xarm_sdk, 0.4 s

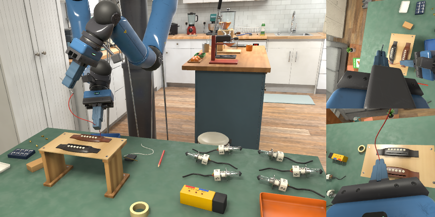R 566 39 998, 70 15 -70, 15 -99 -6, 0. L 640 4 1162, 29 -50 -82, -92 10 -39, 1. Base. Camera 1351 414 1350, -92 -18 -34, -18 98 -3
right.set_servo_cartesian([566.0, 38.9, 997.6, -175.4, -45.7, 5.4])
right.set_gripper_position(0)
left.set_servo_cartesian([640.1, 4.1, 1161.7, -154.6, -25.3, -108.0])
left.set_gripper_position(11)
base.move(0.0, 0.0, 0.0)

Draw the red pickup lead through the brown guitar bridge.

left.set_gripper_position(0)
base.move(-0.1, 0.0, 0.0)
